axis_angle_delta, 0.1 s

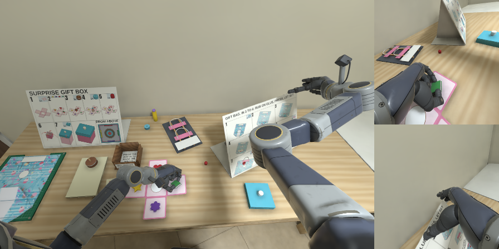R 712 -425 1093, 62 54 -57, 65 -76 0, 96, tips 15 -12 123, 21 106 124, 4 106 125, -13 107 122, -28 104 102. L 409 65 776, -20 -39 -90, -89 46 0, 11, tips 17 -28 107, 17 -64 109, 6 -45 63, -10 -43 56, -22 -42 51. Base. Camera 114 4 1471, 69 4 -73, 5 -100 0

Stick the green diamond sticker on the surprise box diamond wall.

right position: 0.0 0.0 0.0; thumb: 0.0 0.0 0.0; index: 0.0 0.0 0.0
left position: 0.0 0.0 -1.1; rotation: 0.06 -0.13 0.99 0.2; gripper: 0.0; thumb: -0.1 -0.3 -0.2; index: 0.1 0.6 -0.3; middle: 0.0 0.0 0.0; ring: 0.0 0.0 0.0; little: 0.0 0.0 0.0
base: 0.0 0.0 0.0
